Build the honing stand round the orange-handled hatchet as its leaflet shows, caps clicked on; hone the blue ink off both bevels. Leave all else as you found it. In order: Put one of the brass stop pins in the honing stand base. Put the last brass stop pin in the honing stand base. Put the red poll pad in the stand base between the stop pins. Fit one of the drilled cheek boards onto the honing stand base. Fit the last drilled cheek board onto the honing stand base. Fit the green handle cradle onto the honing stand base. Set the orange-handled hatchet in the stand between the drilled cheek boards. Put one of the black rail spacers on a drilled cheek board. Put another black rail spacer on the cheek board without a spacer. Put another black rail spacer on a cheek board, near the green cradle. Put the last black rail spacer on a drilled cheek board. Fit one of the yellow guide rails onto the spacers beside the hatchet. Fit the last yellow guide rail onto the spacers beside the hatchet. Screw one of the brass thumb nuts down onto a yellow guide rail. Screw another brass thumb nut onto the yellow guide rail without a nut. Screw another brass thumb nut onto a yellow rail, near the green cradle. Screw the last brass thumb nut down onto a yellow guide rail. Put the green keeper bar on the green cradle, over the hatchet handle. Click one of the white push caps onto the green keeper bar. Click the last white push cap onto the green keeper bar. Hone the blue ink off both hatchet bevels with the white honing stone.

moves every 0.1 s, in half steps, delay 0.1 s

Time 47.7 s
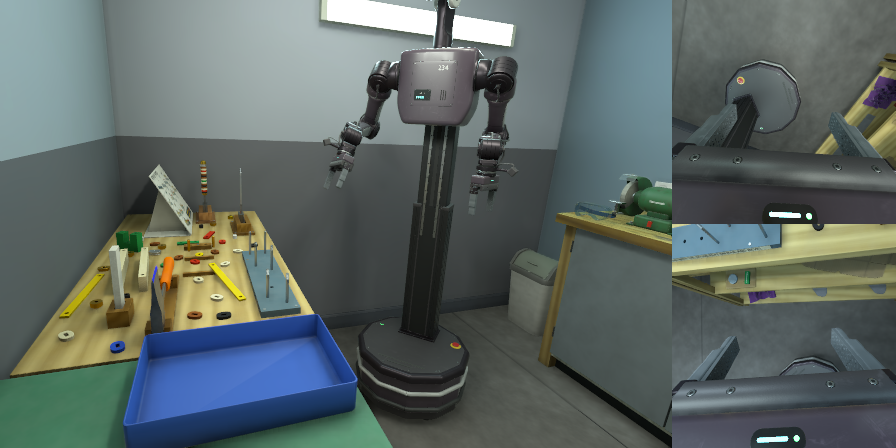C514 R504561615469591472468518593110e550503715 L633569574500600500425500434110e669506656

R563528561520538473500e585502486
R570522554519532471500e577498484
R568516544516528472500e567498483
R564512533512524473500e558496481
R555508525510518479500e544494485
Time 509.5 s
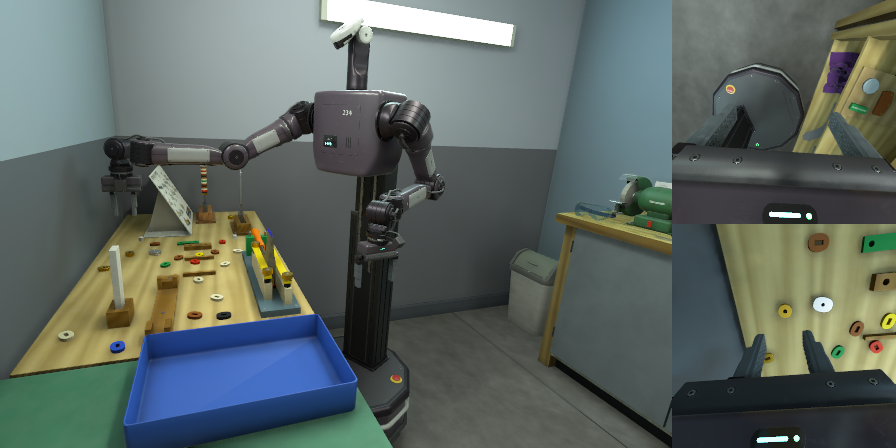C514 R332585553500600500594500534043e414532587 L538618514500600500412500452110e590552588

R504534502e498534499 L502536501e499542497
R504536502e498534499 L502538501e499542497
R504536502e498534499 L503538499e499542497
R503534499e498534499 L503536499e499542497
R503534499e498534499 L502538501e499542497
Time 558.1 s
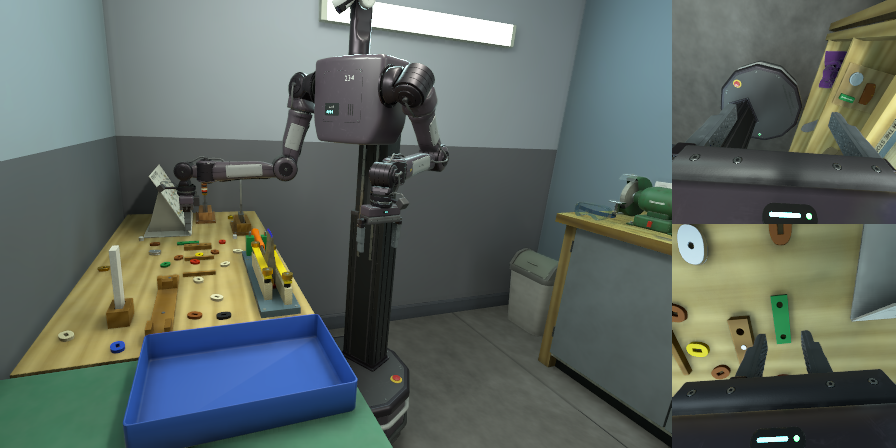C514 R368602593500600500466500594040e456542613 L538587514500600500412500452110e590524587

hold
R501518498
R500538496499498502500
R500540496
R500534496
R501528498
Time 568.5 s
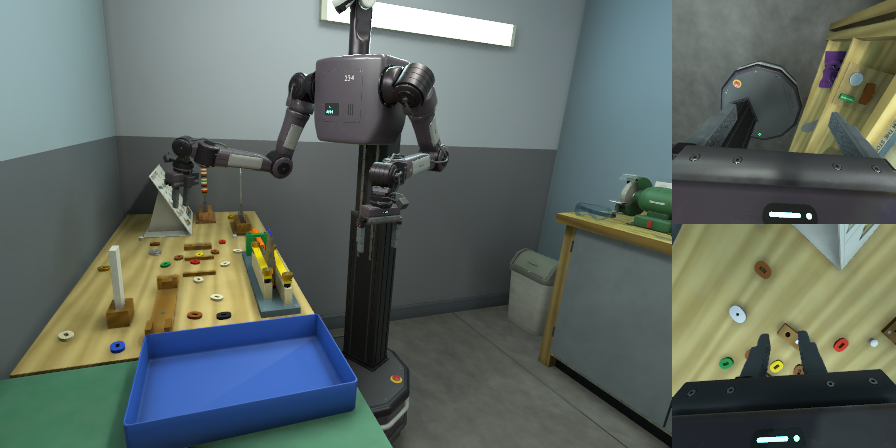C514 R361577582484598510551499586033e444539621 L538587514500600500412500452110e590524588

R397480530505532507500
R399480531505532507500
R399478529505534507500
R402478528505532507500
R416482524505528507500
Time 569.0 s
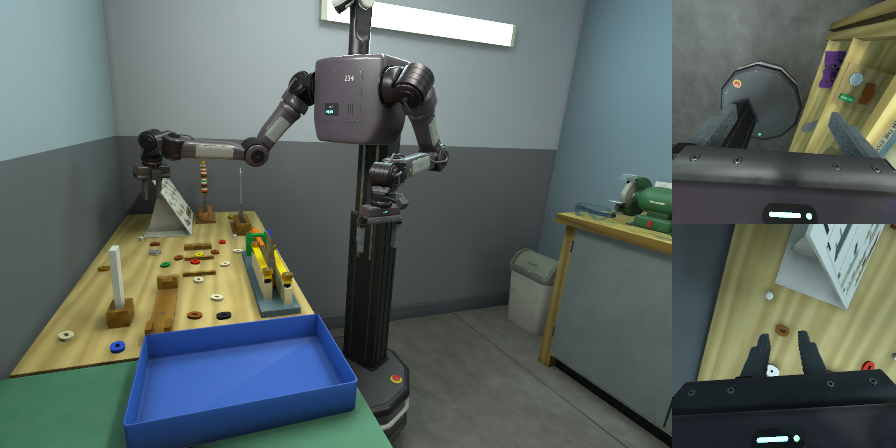C514 R332572591484596521576499565033e423525611 L538587514500600500412500452110e590524588

R436486519503522506500
R465490511503512504500
hold
hold
hold
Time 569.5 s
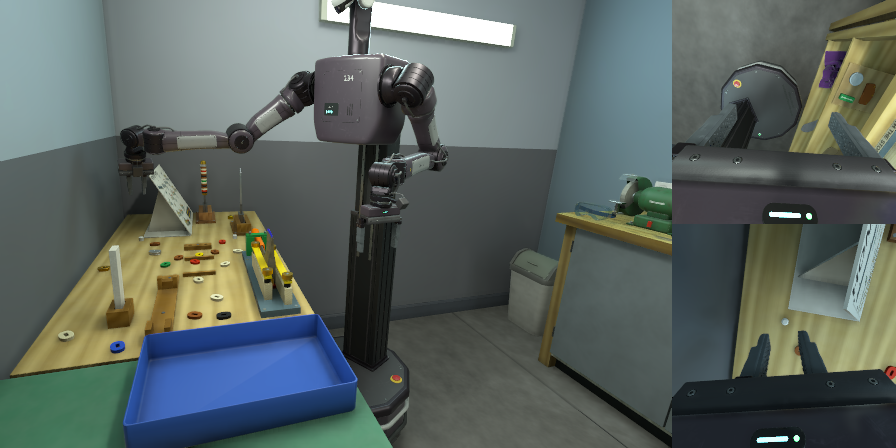C514 R322570593484596524583499556033e416516606 L538587514500600500412500452110e590524588

R503498499
hold
R503500499 L502502501
R504506500e499508497 L503510499e500512496
R504520500e499524497 L504522500e499526497
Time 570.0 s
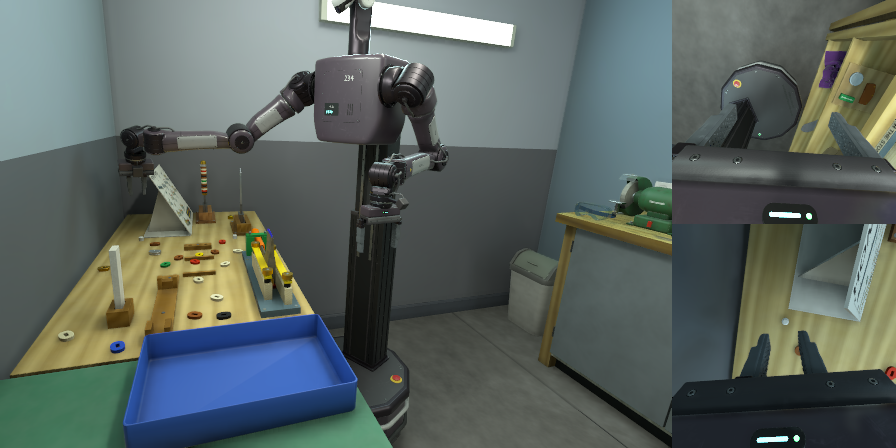C514 R322572593484596524582499557033e416517606 L538589514500600500412500452110e590524588

R504534500e499536497 L502536501e499540497
R502544501e499540497 L502546501e500544496
R502550501e500540496 L503552499e499546497
R503546499e500540496 L503550499e499544497
R504540500e500540496 L502542501e499544497
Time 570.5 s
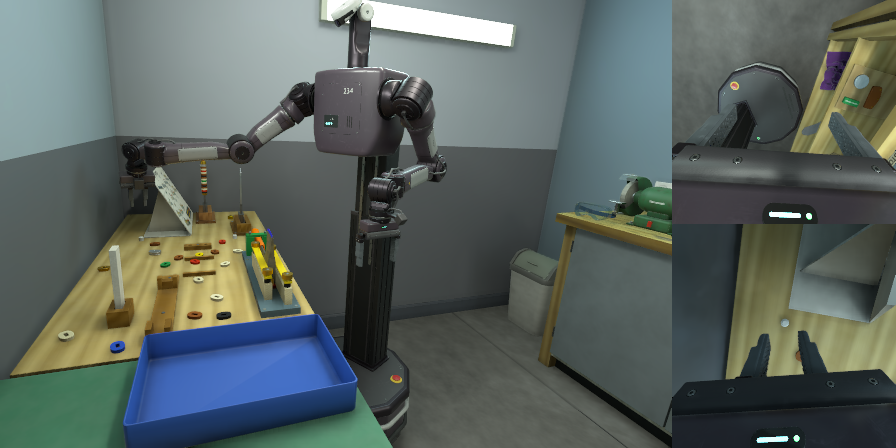C514 R322585593484596524582499557033e416528606 L538602514500600500412500452110e590536588

R504536502e499540497 L502538501e501542498
R504538500e499540497 L504540500e502544496
R502538501e499540497 L504542500e500544496
R503536499e499540497 L502540501e500544496
R502536501e499540497 L502538501e502544496
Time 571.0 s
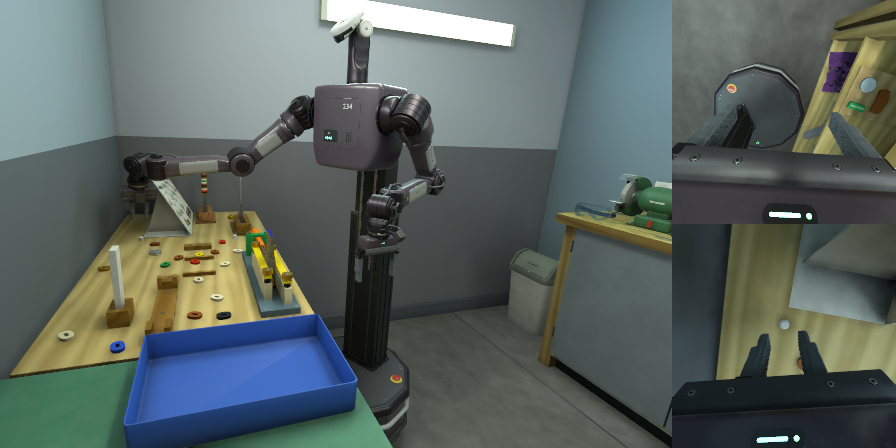C514 R322596593484596524582499557033e416540606 L538612514500600500413500452110e590547588

R504534502e498540499 L503536499e502544496
R504526502e499538502 L503528499e502542496
R503512499e498522499 L502516501e502526496
hold
hold
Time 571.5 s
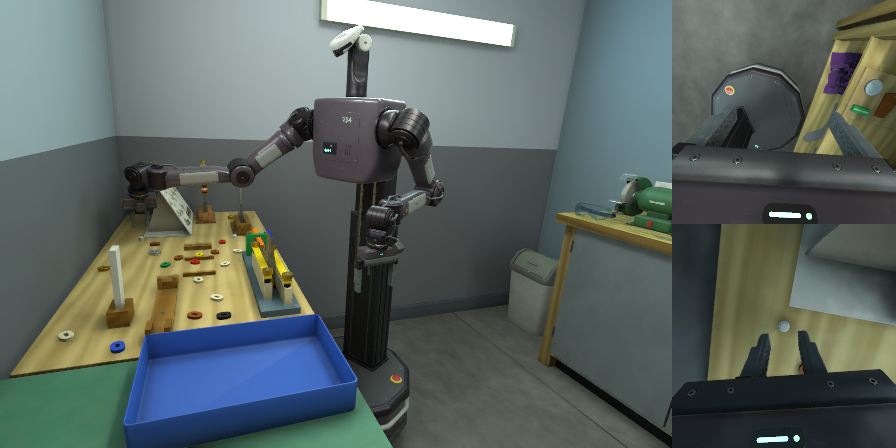C514 R322602593484596524582499557033e416548606 L538618514500600500412500452110e590555588

L503500499
hold
hold
R503514504
R501536507499500502500
R500546509
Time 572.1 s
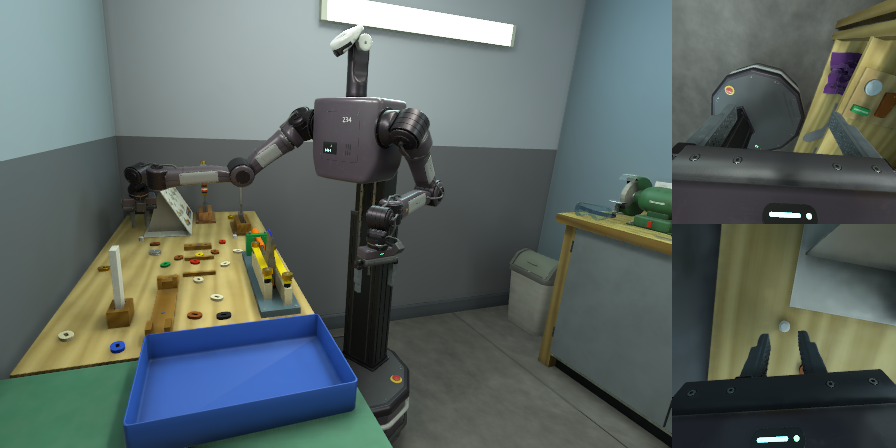C514 R322606594484596524582500557033e416548605 L538618514500600500412500452110e590555588

R498538508
R497530510
R498526508
R499520506
hold
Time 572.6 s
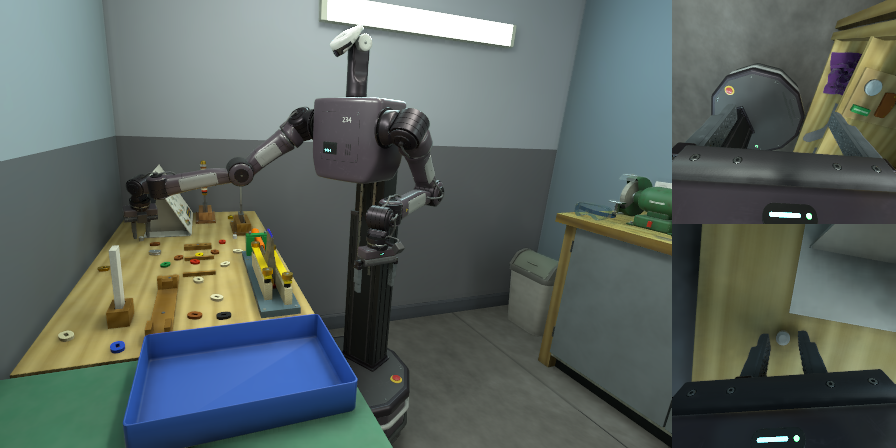C514 R321615596484596524582500557033e415546604 L538618514500600500412500452110e590555588

hold
R504496502499500502467
hold
hold
hold
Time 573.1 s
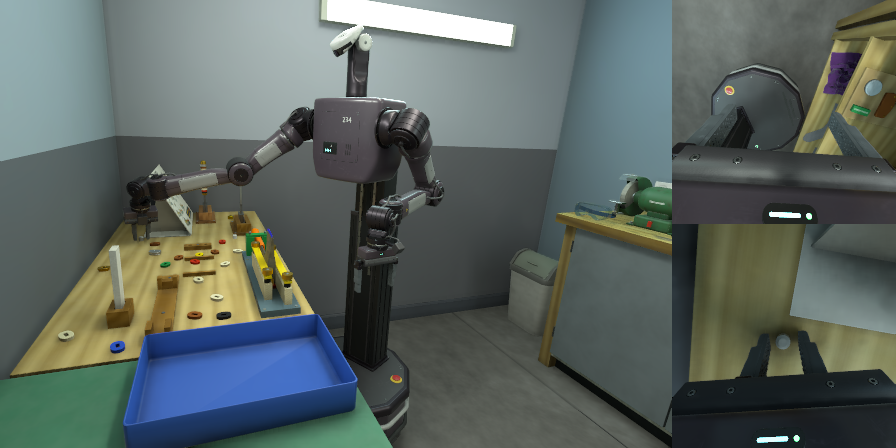C514 R321615596483596524582501557033e415546604 L538618514500600500412500452110e590555588

hold
hold
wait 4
R504496500
hold
R504496500
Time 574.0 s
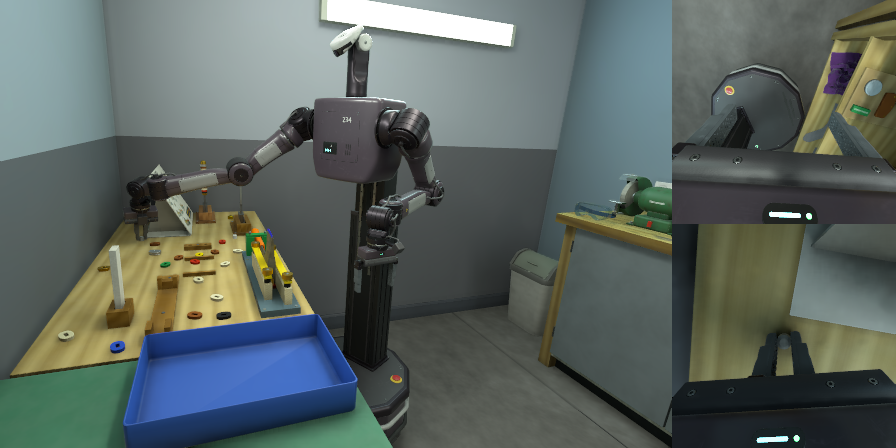C514 R321615596483596524582501557016e415547604 L538618514500600500412500452110e590555588

hold
hold
R503476499
R503458499
R504454502
R504462502
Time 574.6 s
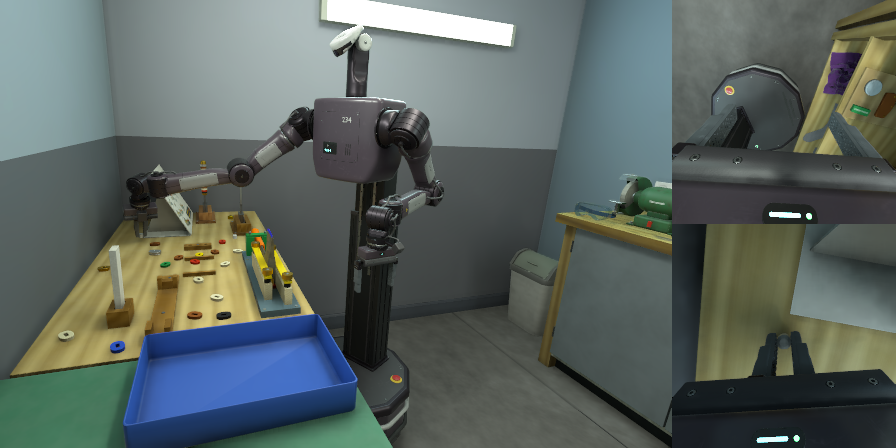C514 R321610596483596524582501557016e416548605 L538618514500600500412500452110e590555588

R502478501
hold
R503496499
hold
hold
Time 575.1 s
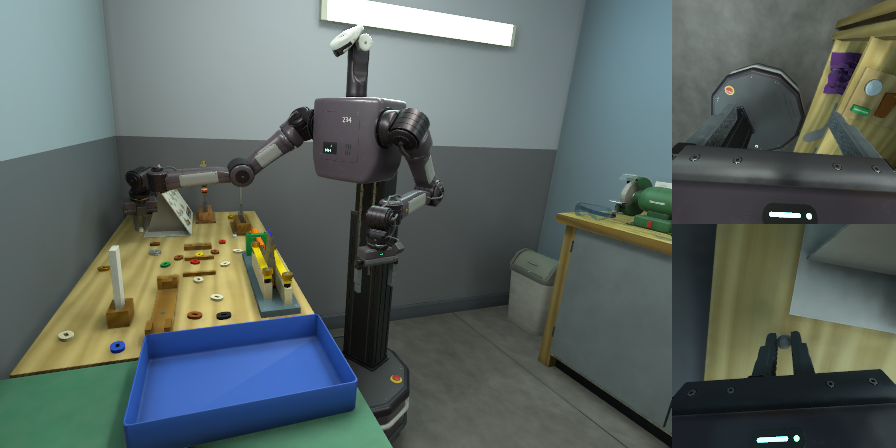C514 R321606596483596524582501557016e416547606 L538618514500600500412500452110e590555588

R504490502e498488499 L504492502e501494498
R504478502e496476498 L502480501e501480498
R502464501e497462496 L502466501e500468496
R503452499e498456499 L503454499e502462496
R504444500e497456501 L503448499e502460496
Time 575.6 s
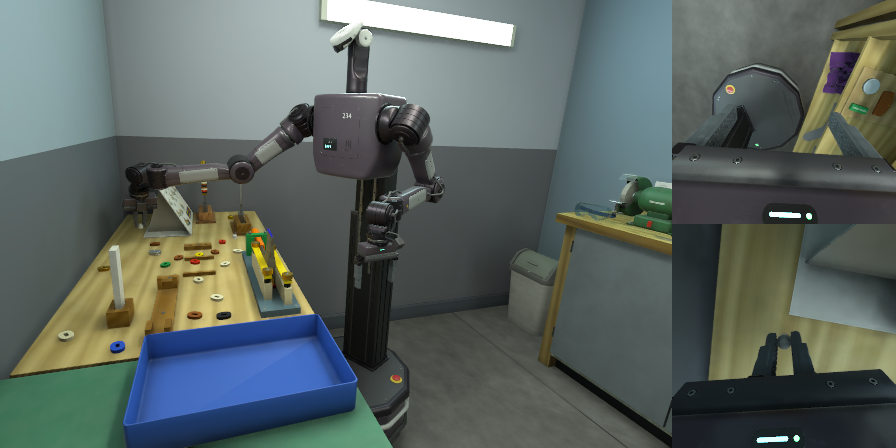C514 R321599596483596524582501557016e416541606 L538611514500600500412500452110e590548588

R504448500e498456499 L504452500e502460496
R504456500e496456498 L504458502e502462496
R504460502e496456498 L502460501e500462496
R504458502e498456499 L502460501e500462496
R503458499e496456498 L503460499e499462497
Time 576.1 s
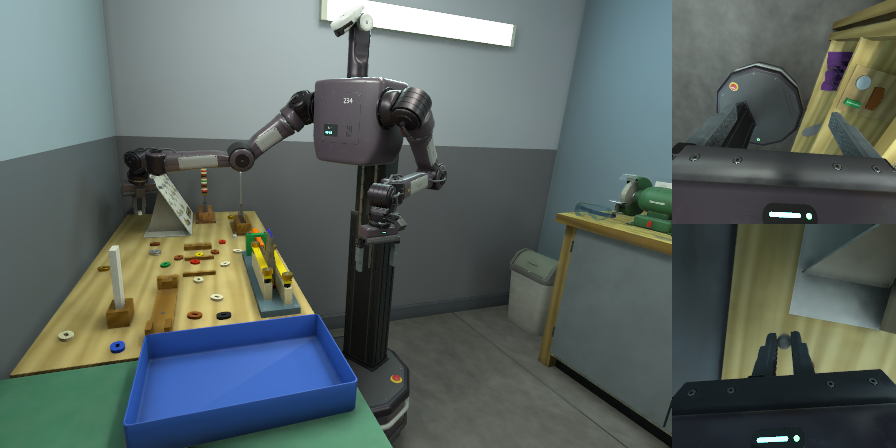C514 R321587596483596524582501557016e416530606 L538600514500600500412500452110e590537588

R503458499e497456496 L504462500e499462497
R504458502e497456496 L502462501e499462497
R504458500e499456497 L502460501e500462496
R504464500e497456496 L503466499e499462497
R504476500e497464496 L504480500e497470496
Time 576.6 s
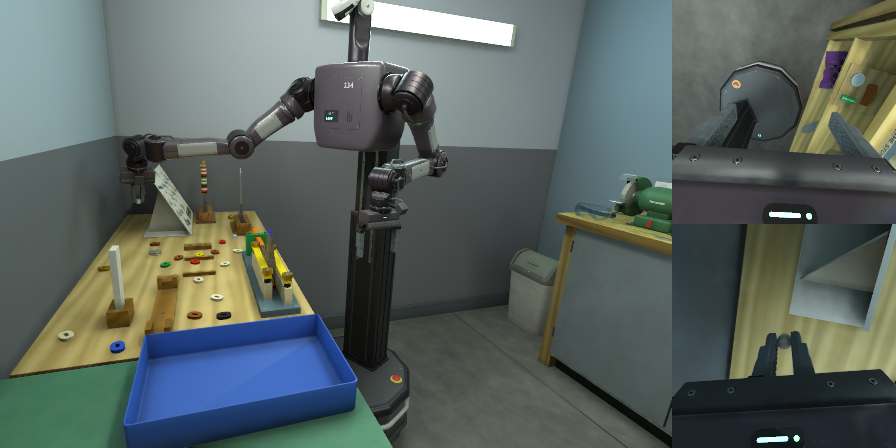C514 R321576596483596524582501557016e416518606 L538589514500600500412500452110e590526588

L502492501e499488497
hold
L503498499
hold
hold
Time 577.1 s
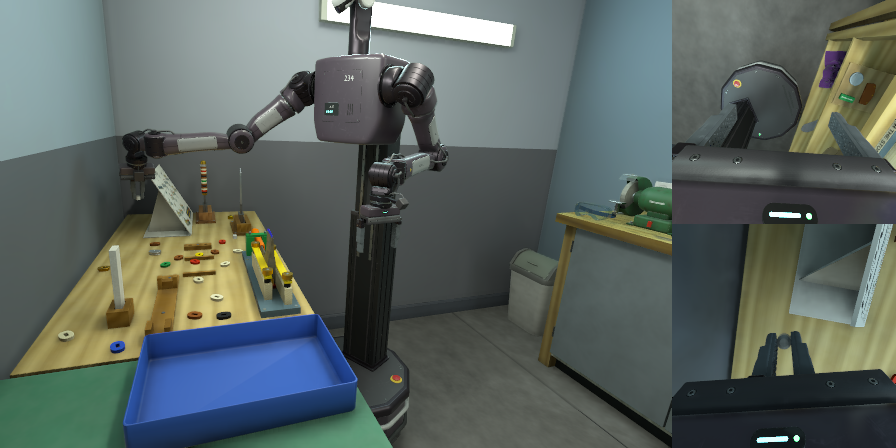C514 R321575596483596524582501557016e416516606 L538587514500600500412500452110e590524588

R531498491502496501500
R561502482502492501500
R587506475500490500500
R599506470500488500500
R605510466501486498500
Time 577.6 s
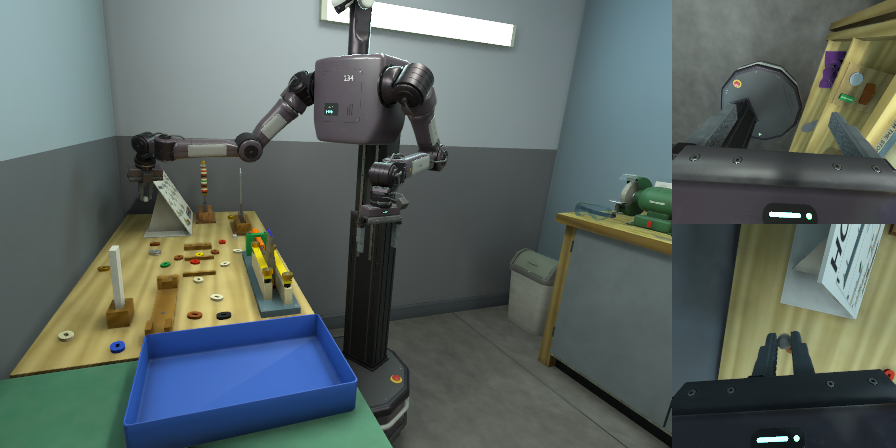C514 R335576592481595523579501562016e428529614 L538587514500600500412500452110e590524588

R602510467501486498500
R602510467501486498500
R602508467499488497500
R602508467498488499500
R602510467500486500500
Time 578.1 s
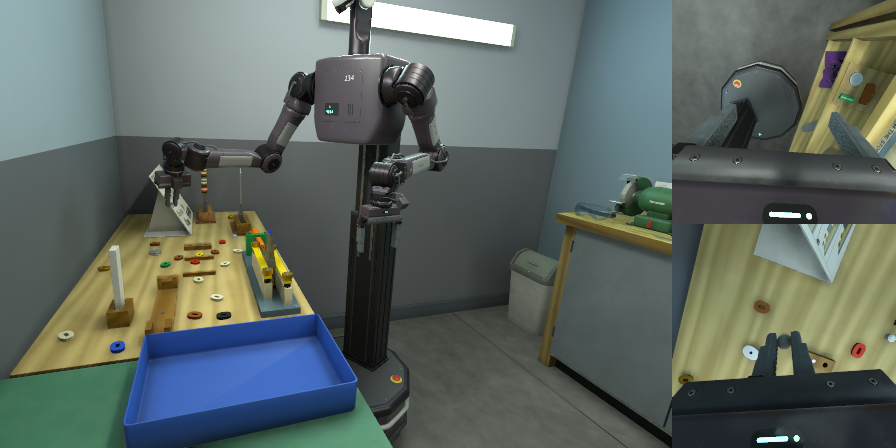C514 R362579583479596520570501571016e441536627 L538587514500600500412500452110e590524588

R604510468501486498500
R601508469501488498500
R600508468500488500500
R600510468500486500500
R600510468500486500500
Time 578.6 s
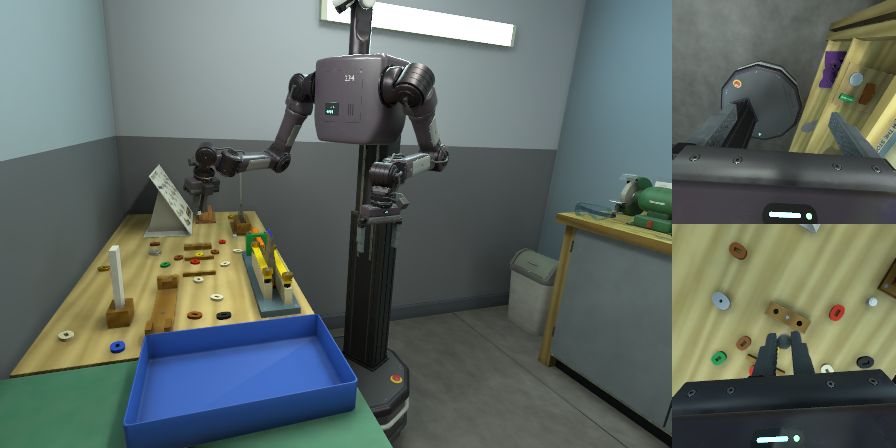C514 R390582574476595518560500580016e445536639 L538587514500600500412500452110e590524588

R602508467498486499500
R601508469499486497500
R601510469501488498500
R598510467500488500500
R593508469500488500500
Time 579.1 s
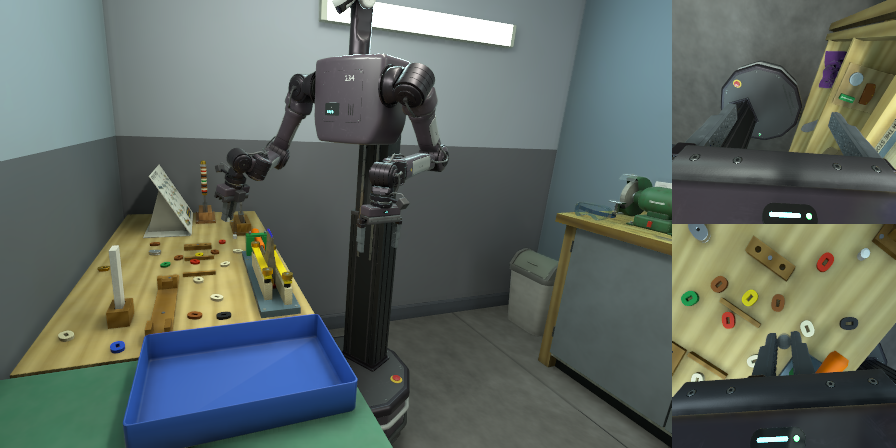C514 R418585565474595515550500587016e441533641 L538587514500600500412500452110e590524587

R578506475498490499500
R556504484498492499500
R530500491
hold
R502500501
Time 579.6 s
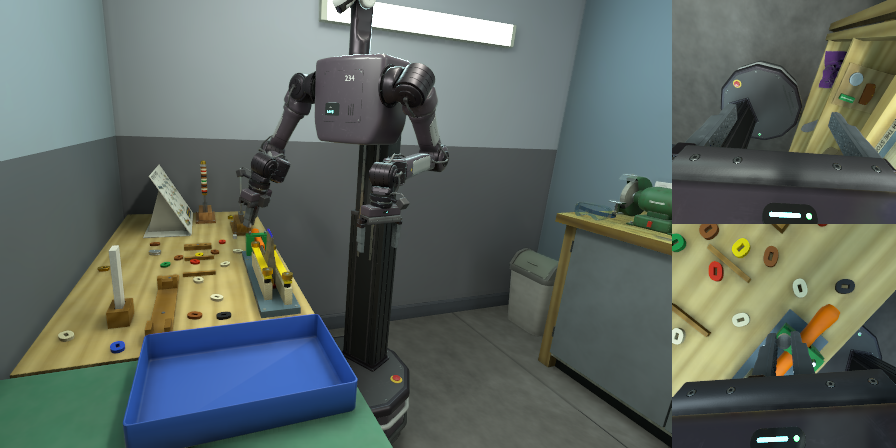C514 R433586560473596512543501590016e439533639 L538587514500600500412500452110e590524587

hold
hold
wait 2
R500500500
hold
hold
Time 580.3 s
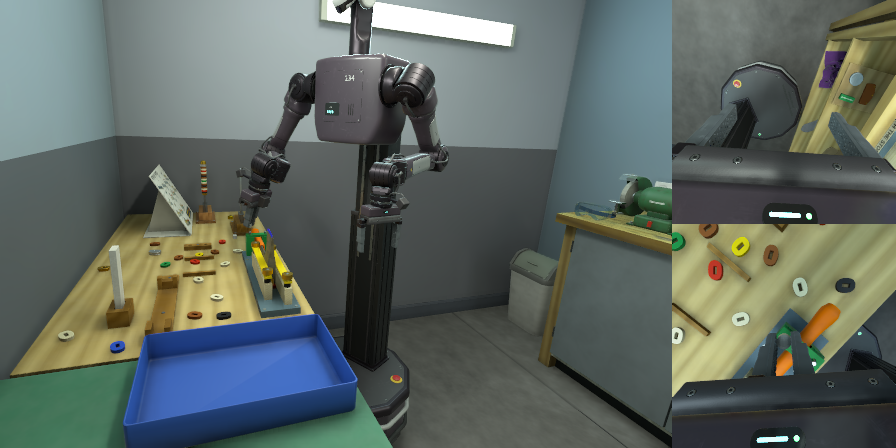C514 R433586560473596512543500590016e439533639 L538587514500600500412500452110e590524587

hold
R502500501
R504506500
R506510501
R506510501
R504510500
R504510500
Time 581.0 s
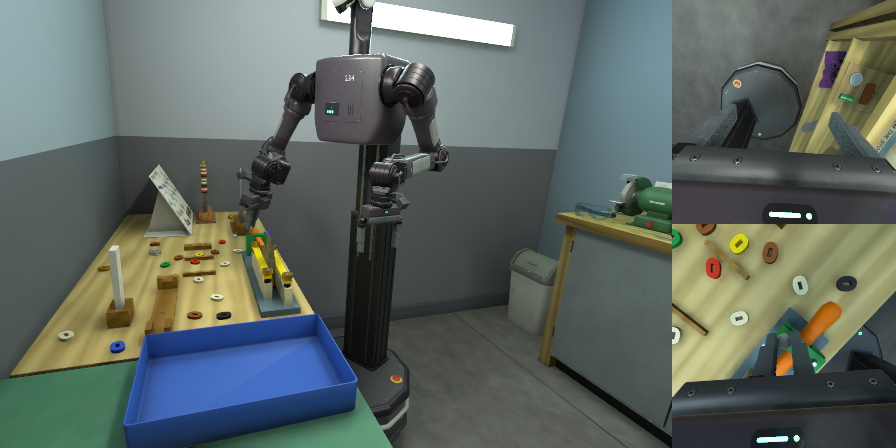C514 R433589559473596512543500590016e440534638 L538587514500600500412500452110e590524587

R502510501
R502510501
R502510501
R502508501
R502504501
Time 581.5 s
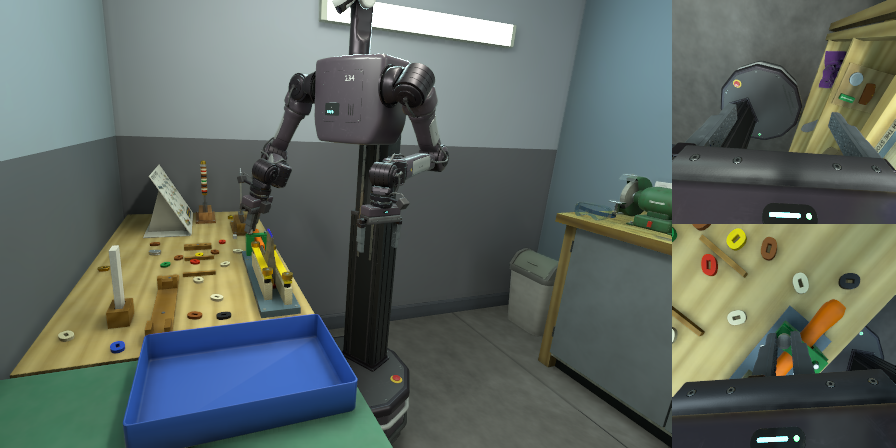C514 R434592559473596512543500590016e442535638 L538587514500600500412500452110e590524587

hold
hold
R502504501
R502508501
R502512501
R502516501
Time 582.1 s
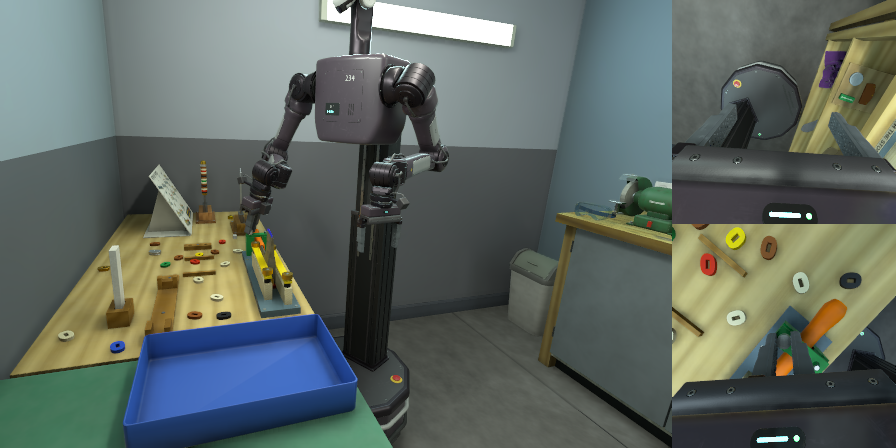C514 R434592559473595512544501590016e442535638 L539587514500600500412500452110e590524587

R502516501
R502518501
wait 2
R502512501
R502504501
R502500501
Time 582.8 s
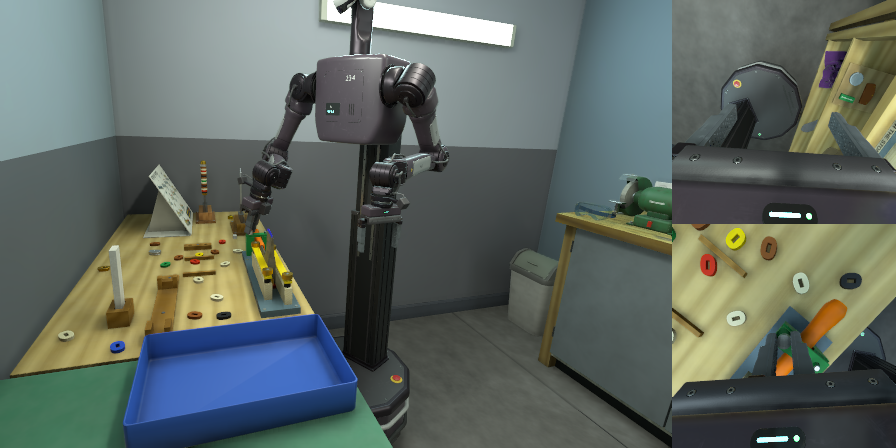C514 R434592559473595512543501590016e442535638 L538587514500600500412500452110e590524587

R502496501
hold
hold
R502498501500500500510
hold
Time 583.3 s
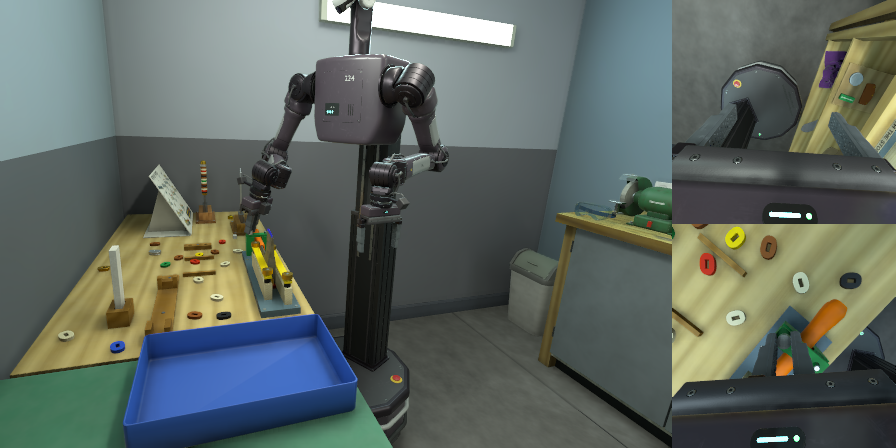C514 R433592559473596512543501590016e442535638 L538587514500600500412500452110e590524587

hold
R502494501
R502474501
R502454501500500500507
R500448500
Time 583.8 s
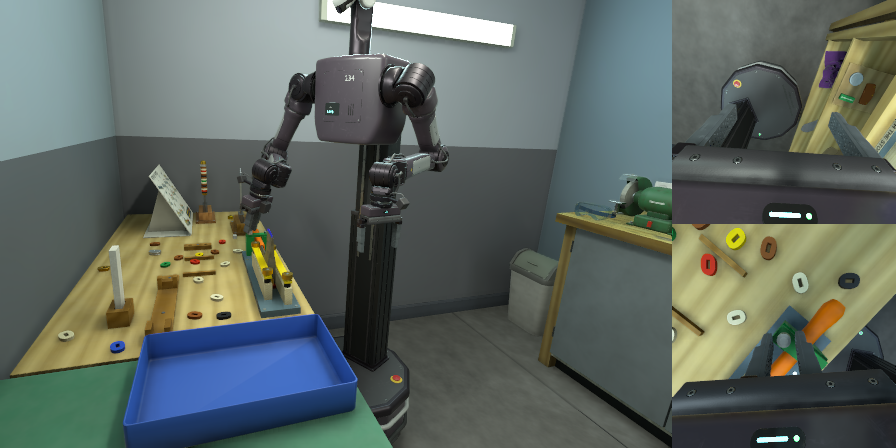C514 R434588559473596512543501590032e439533638 L538587514500600500412500452110e590524587

R502456501
R502474501
hold
hold
hold
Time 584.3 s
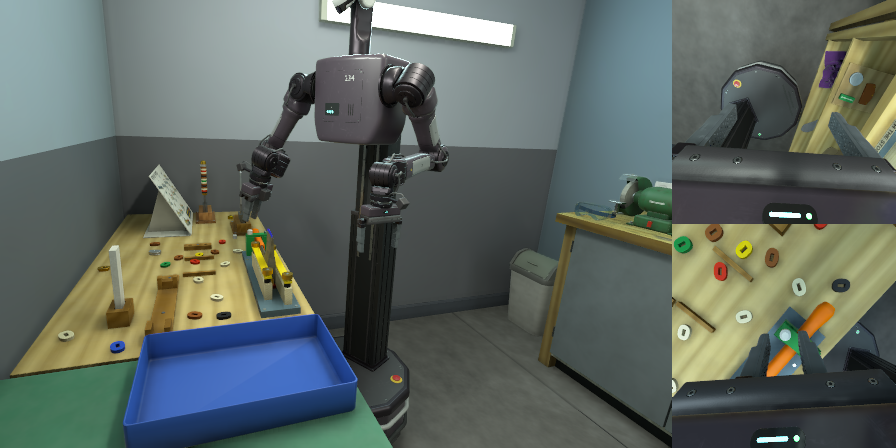C514 R434581559474596512543500590033e437532638 L538587514500600500412500452110e590524587

B500500496
B500500485
B500500470
B500500455
B501500444
B501500436
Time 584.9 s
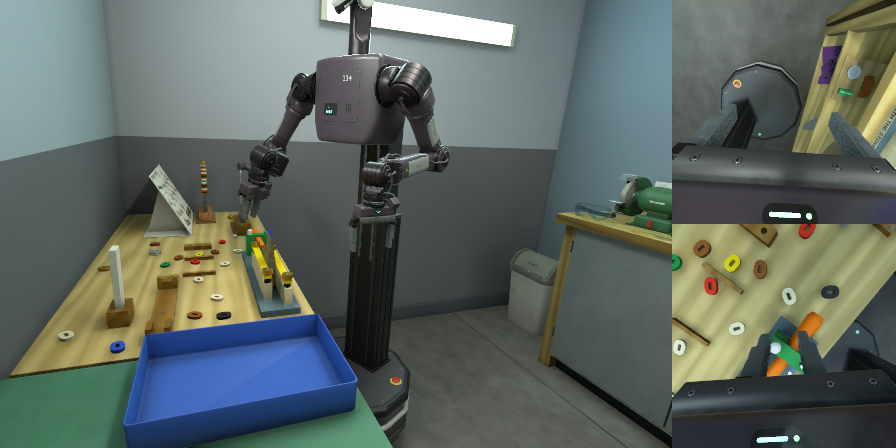C514 R430581572475596516555500584033e443532649 L528587513500600500407500463110e588524579

B501501432
B500501431
B500500436
B500500444
B501500455
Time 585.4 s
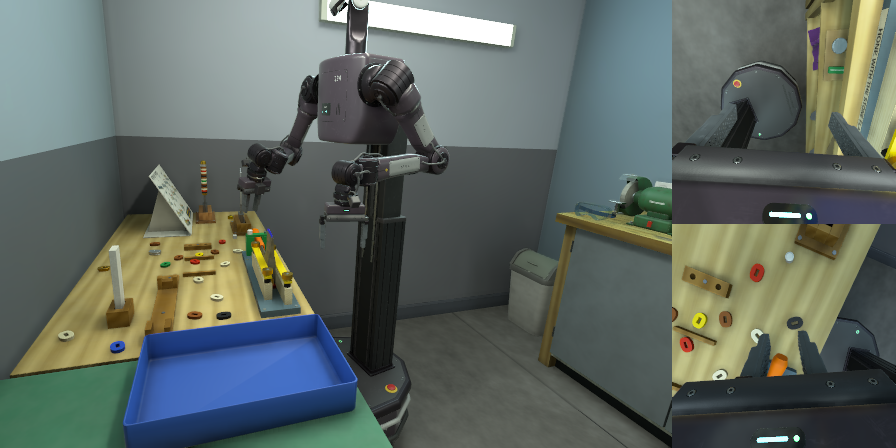C514 R427581594480596521572500569033e459532668 L509587515500600500401500486110e583524565

B501500468
B500500484
hold
R504498500
hold
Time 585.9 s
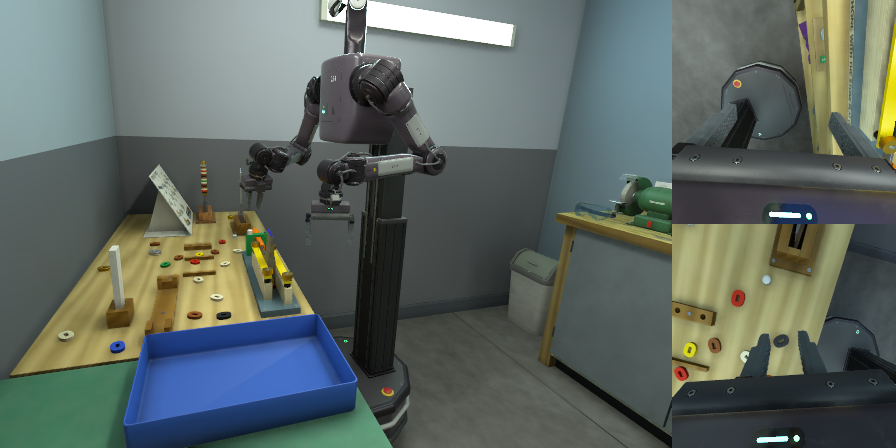C514 R427581602481596522578500563033e464532672 L502587517500600500400500494110e581524561

hold
hold
R494524506496506498500
R486550509490512494500
R479568513486518491500
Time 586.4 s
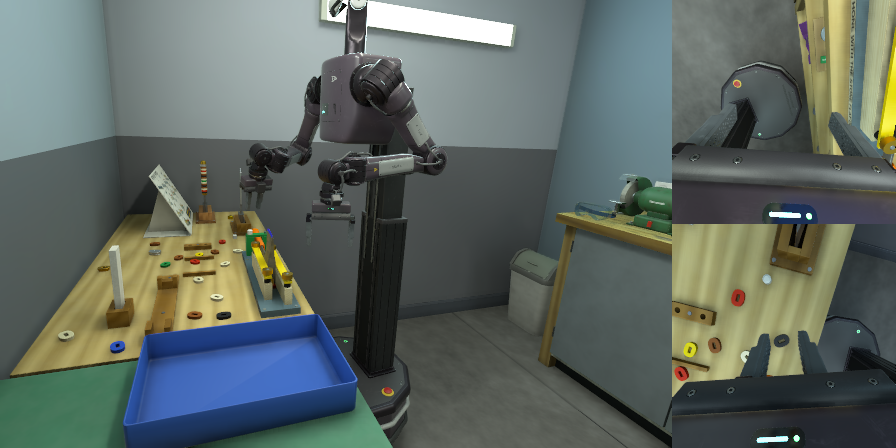C514 R426585603484596521579500561033e469535670 L503587517500600500400500493110e581524561

R475574517486520491500
R471564523484522491500
R469544525484522491500
R467524525486520493500
R465508523486518493500
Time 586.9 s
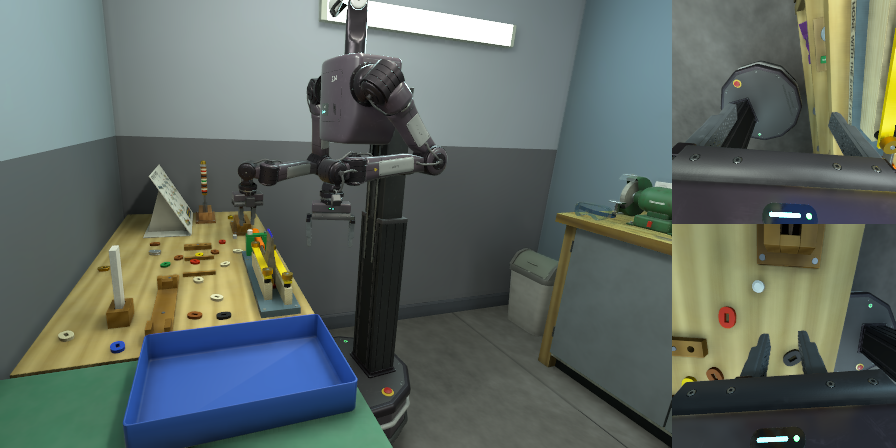C514 R417601609496600508591500542033e490543652 L503587516500600500400500493110e581524561

R459500529488516496500
R453498534490512498500
R457498532494506498500
R465498525
R479498515
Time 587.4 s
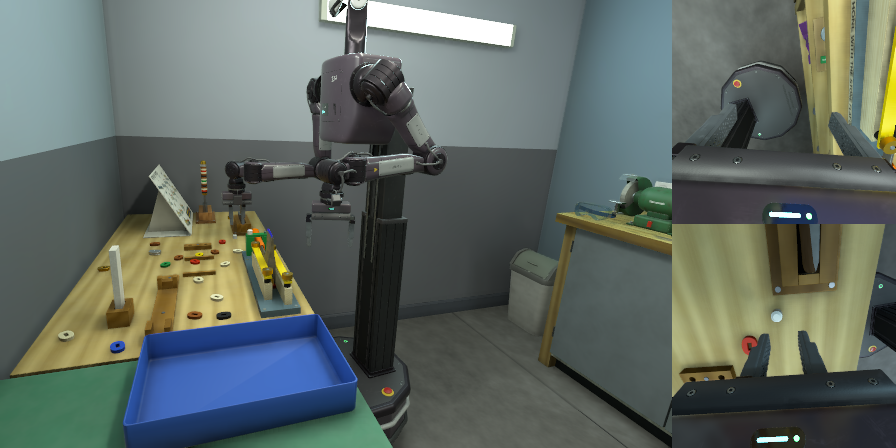C514 R405601617500600500594500534033e488545641 L503587517500600500400500494110e581524561

hold
hold
hold
R502526498
R504552498500500502500
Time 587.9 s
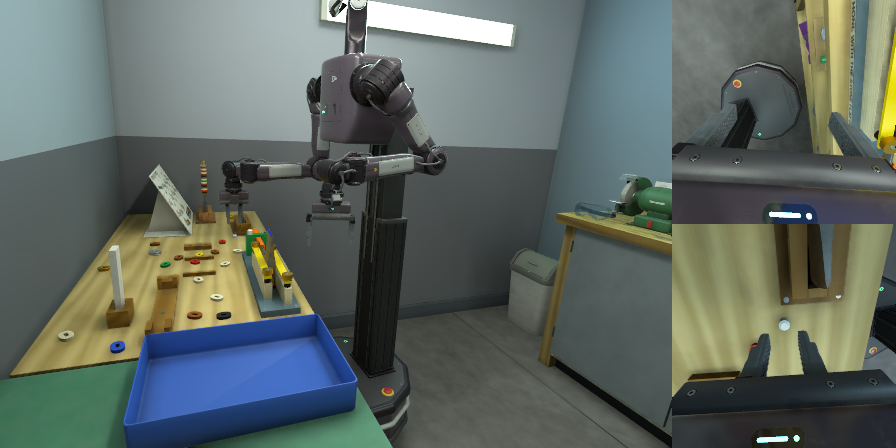C514 R405602618500600500594500534033e488545639 L503587517500600500400500494110e581524561

R504550498
R502538498
R502532500
R502530502
R502516502
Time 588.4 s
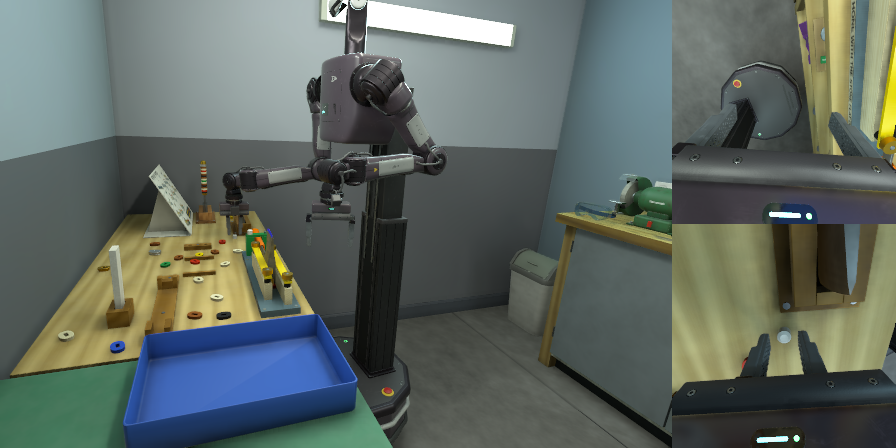C514 R405614617500600500594500534033e489544631 L503587516500600500400500494110e581524561

R502504500
hold
R502498500500500500467
hold
hold
hold
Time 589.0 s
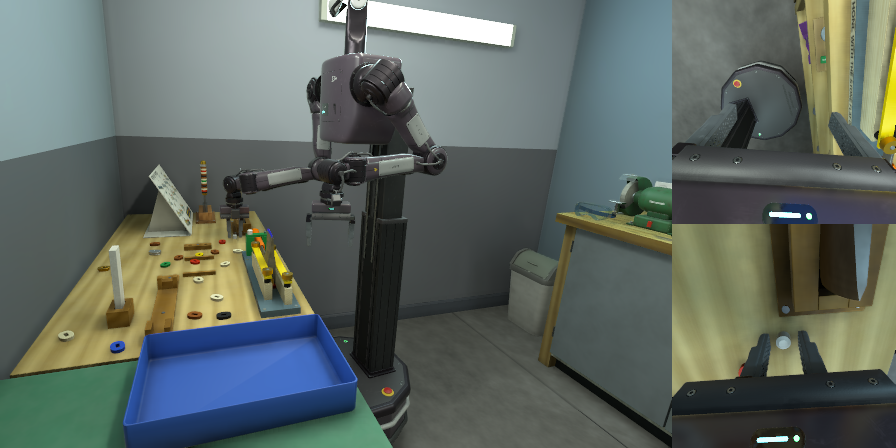C514 R405616617500600500594500534027e490544630 L503587517500600500400500493110e581524561

hold
hold
hold
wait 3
R500472500
R502446496
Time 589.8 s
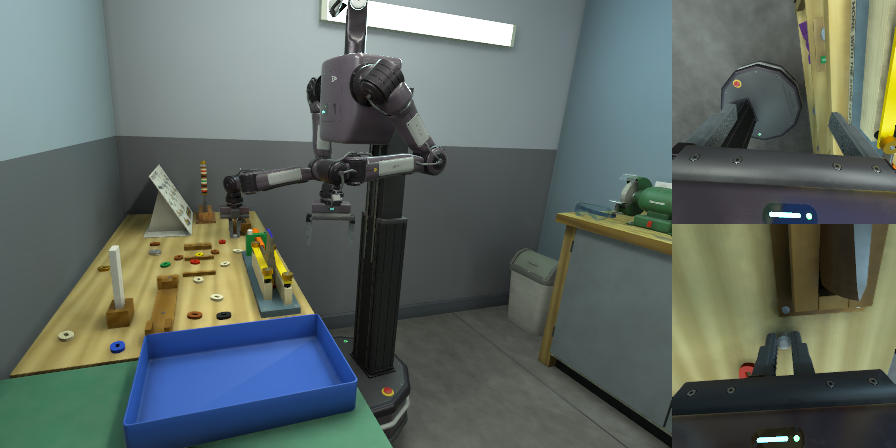C514 R405615617500600500594500534016e489544632 L503587517500600500400500493110e581524561

R515442485500496500500
R529450469500490500500
R542450450500486500500
R552446434500482500500
R557446428500478500500
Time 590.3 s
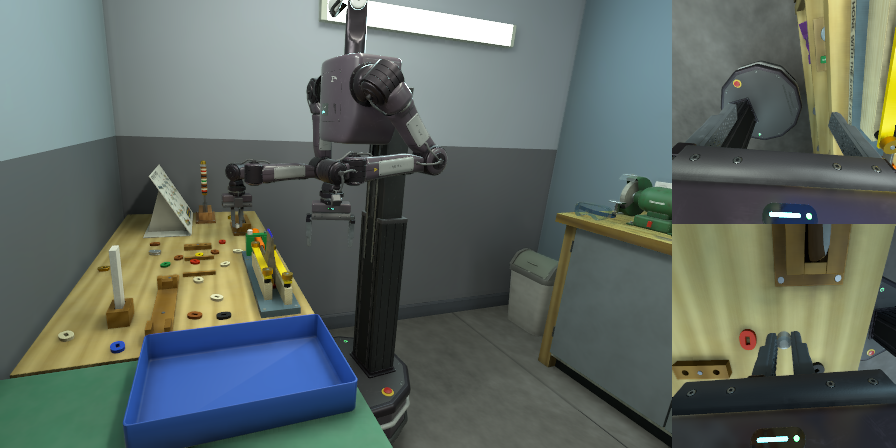C514 R412600608499600500591501542016e489544646 L503587517500600500400500493110e581524561

R559450428498478498500
R559456424498482498500
R561464420500486500500
R563476418500492500500
R565486416
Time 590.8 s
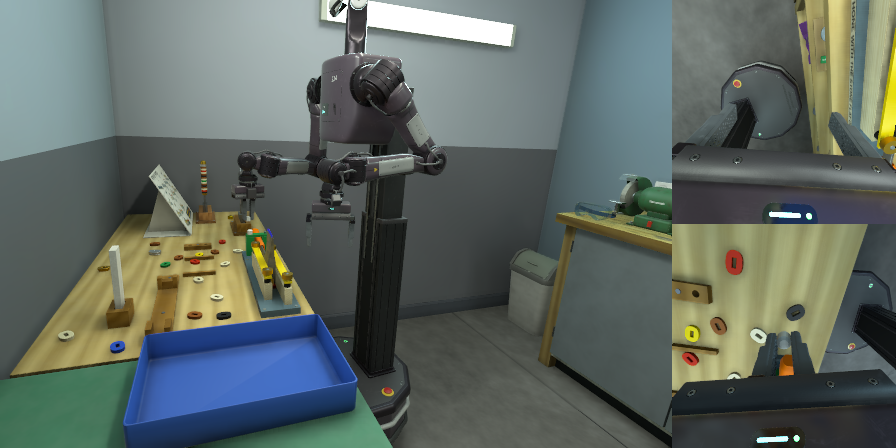C514 R428588587499600501583501556016e480543653 L503587517500600500400500493110e581524561

R565492416
R561498420
R550500434
R538498453
R521498477
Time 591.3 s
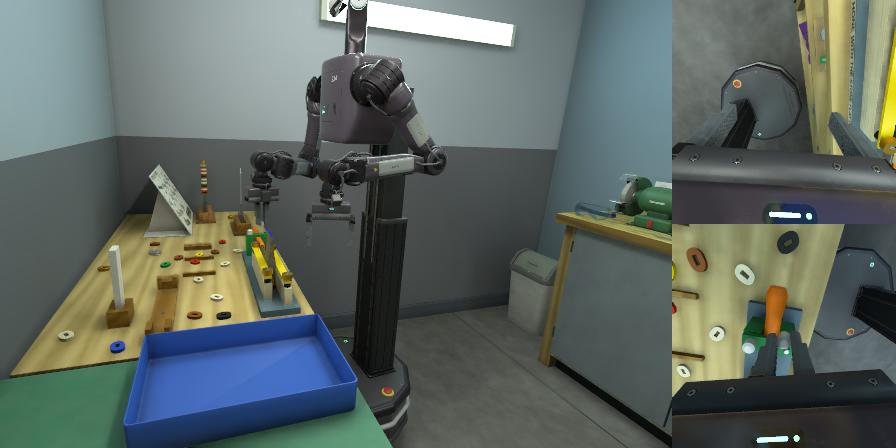C514 R444587567499600501582500557016e475543645 L503587516500600500400500493110e581524561

hold
hold
hold
hold
hold
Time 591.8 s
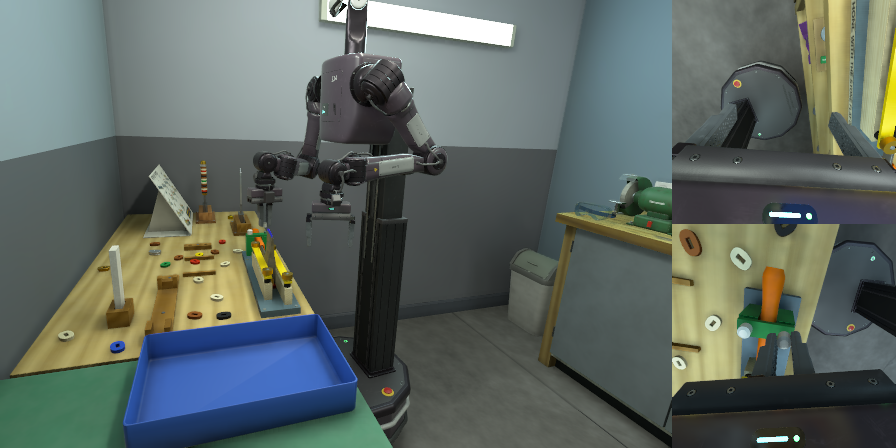C514 R445587565499600500582501557016e475543644 L503587516500600500400500493110e581524561

R502500500
R502504498
R504508496
R504510494
R504508494
R504508498
